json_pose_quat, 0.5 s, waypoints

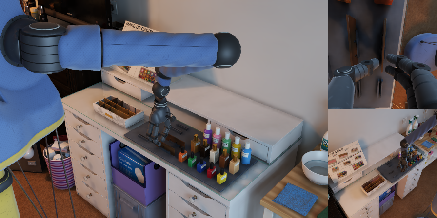R 613 -268 60, -5 1 -100, -98 18 5, 14, tips 0 -19 176, 15 18 178, -15 17 178. Base. Camera -638 -1132 1136, 71 48 -51, 55 -83 -1
{"arm": {"position": [0.613, -0.268, 0.060], "rotation": [0.017, 0.642, -0.767, -0.021], "gripper": 0.014, "thumb": [0.000, -0.019, 0.176], "index": [0.015, 0.018, 0.178], "middle": [-0.015, 0.017, 0.178]}, "base": [0.000, 0.000, 0.000]}

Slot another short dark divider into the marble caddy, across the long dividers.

{"arm": {"position": [0.613, -0.268, 0.054], "rotation": [0.014, 0.642, -0.766, -0.021], "gripper": 0.009, "thumb": [0.000, -0.015, 0.176], "index": [0.015, 0.014, 0.178], "middle": [-0.015, 0.013, 0.178]}}
